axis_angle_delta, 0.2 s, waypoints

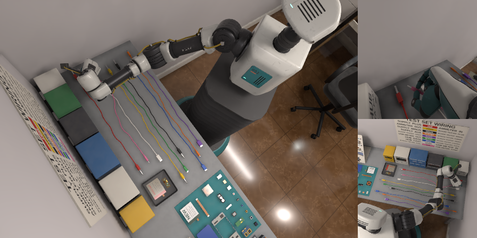R 311 -705 53, 11 -41 -90, -97 -25 -1, 0, tips 18 35 106, 19 55 108, 7 45 62, -10 42 56, -22 41 51. Base. Camera 661 -189 1118, -35 1 -94, -48 86 18

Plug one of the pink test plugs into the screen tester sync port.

position: 1.3 3.2 1.3; rotation: 0.04 0.05 1.00 9.0; gripper: 0.0; thumb: 0.1 0.9 -0.4; index: 0.2 -0.8 -0.4; middle: 0.0 -0.1 0.1; ring: 0.0 0.0 0.0; little: 0.1 -0.1 0.0
base: 0.0 0.0 0.0
